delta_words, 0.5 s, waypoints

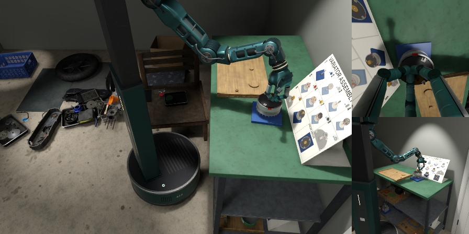R 396 826 886, 1 100 0, -66 0 75, 0, tips 0 -9 151, 7 4 152, -7 4 152. Base. Camera 964, -4 72 69, 100 6 0

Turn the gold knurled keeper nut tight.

R left 32 down 2 away 33 tipaway 0t500502499i497498498m503498498 B500500500
